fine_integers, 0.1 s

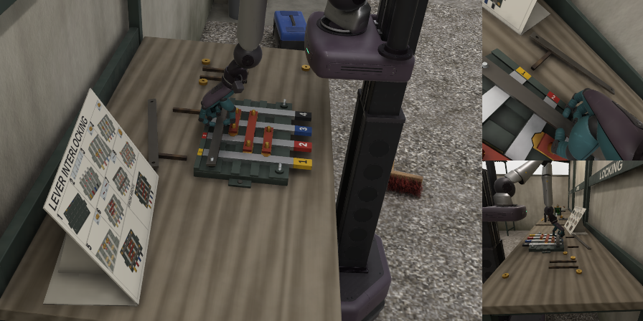R 388 140 43, -22 -1 -98, 98 -3 -21, 11, tips 18 28 108, 18 64 109, 6 45 63, -10 43 56, -22 42 51. Base. Camera 354 1506 951, -2 -80 -60, -100 -1 5
38759,13963,4251,-21463,-20768,2418,1126,1782,2810,10754,1752,6414,10875,615,4457,6298,-1038,4331,5564,-2194,4167,5098,0,0,0

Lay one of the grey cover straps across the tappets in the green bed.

38758,14118,4234,-21433,-20792,2413,0,1711,4504,9759,2159,4657,9761,616,4414,6300,-1015,4280,5576,-2148,4144,5092,-5,-7,0
